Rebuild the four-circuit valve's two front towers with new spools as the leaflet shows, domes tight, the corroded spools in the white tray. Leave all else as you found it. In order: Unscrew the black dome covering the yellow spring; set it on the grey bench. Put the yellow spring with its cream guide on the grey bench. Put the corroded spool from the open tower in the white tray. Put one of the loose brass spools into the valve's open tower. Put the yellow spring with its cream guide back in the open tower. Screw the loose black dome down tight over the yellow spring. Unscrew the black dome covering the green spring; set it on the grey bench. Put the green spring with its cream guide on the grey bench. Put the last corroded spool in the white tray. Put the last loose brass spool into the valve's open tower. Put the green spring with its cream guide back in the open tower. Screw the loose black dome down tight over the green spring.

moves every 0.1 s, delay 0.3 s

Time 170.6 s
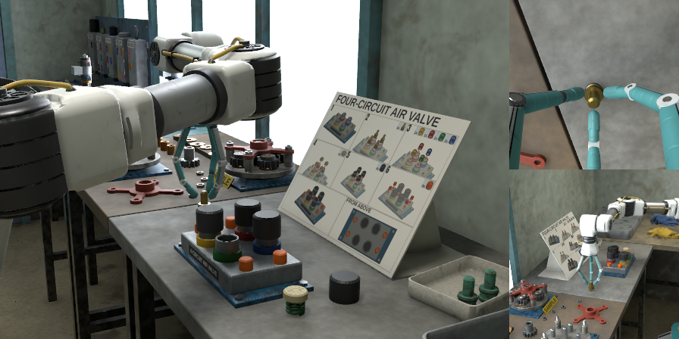C514 R479594575500600500468500405028t500480699i518510700m482510700e501525485

hold
Rt500505500i495497500m505497500
Rt500505500i495497500m505498500
Rt500502499i497498498m504498498
Rt500506498i491495496m510494496
Rt500511495i485492493m516491493
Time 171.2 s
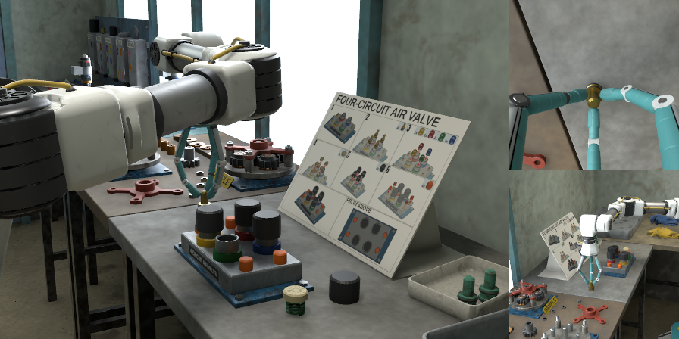C514 R479594575500600500468500405017t500485699i513507700m487507700e501525485

Ri486493494m514492494
R499491499i487493495
R499478499t500508497
R499460500
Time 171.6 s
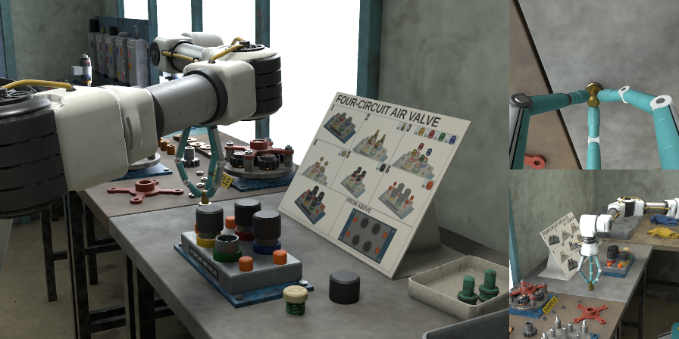C514 R479594575500600500468500405011t500488698i510505698m489506699e501525485

R499445499e491472502
R499439497t500511496i485492493m516491493e491468500
R500443492t500513496i483490493m518489492e495470497
R502455482t500514495i480489492m520488491e506475489
